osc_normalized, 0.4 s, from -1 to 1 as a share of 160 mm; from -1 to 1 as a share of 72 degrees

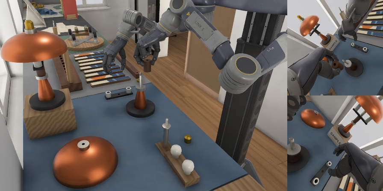R 426 -380 933, 0 2 -100, 100 -3 0, 55, tips 15 12 124, 24 81 125, 7 82 125, -10 40 66, -21 39 59. L 399 -208 1013, 0 0 -100, -74 68 0, 22, tips 15 -28 124, 24 -65 125, 6 -66 125, -10 -43 56, -22 -42 51. Base. Camera 977 381 1348, -59 -63 -51, -73 69 0

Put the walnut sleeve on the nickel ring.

[0.032, -0.224, -0.202, -0.007, 0.004, 0.018, -0.14, 0.000, 0.000, 0.000, 0.000, 0.000, 0.000, 0.000, 0.000, 0.000, 0.000, 0.000, 0.000, 0.000, 0.000, 0.000, 0.042, -0.171, 0.005, 0.000, 0.000, 0.000, 0.85, 0.000, 0.000, 0.000, 0.000, 0.000, 0.000, 0.000, 0.000, 0.000, 0.000, 0.000, 0.000, 0.000, 0.000, 0.000, 0.000, 0.000, 0.000]
